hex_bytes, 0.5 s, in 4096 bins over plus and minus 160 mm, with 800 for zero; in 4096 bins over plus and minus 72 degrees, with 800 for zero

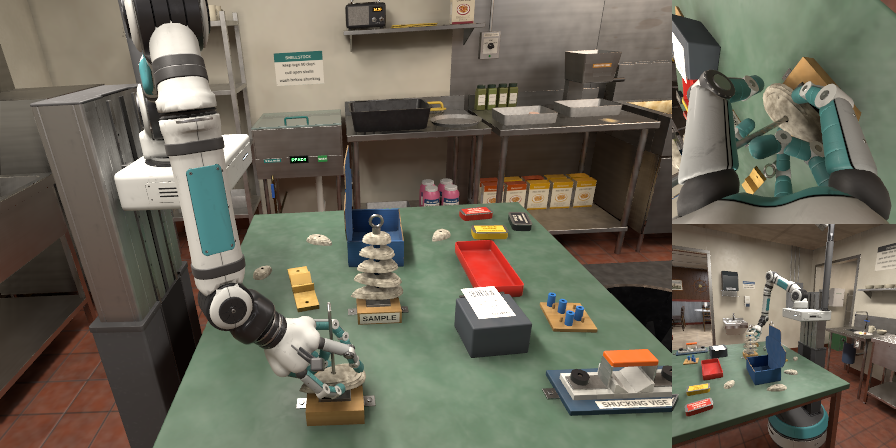R -33 561 620, 60 77 22, -78 52 35, 51, tips 0 -49 147, 29 -11 148, -13 -17 93, -19 23 148, -47 -15 147. Base. Camera 633, -2 41 91, 100 5 0

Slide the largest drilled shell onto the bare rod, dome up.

800800800800800800A758008008008CF79682A8008008007618B0830800800800800800800
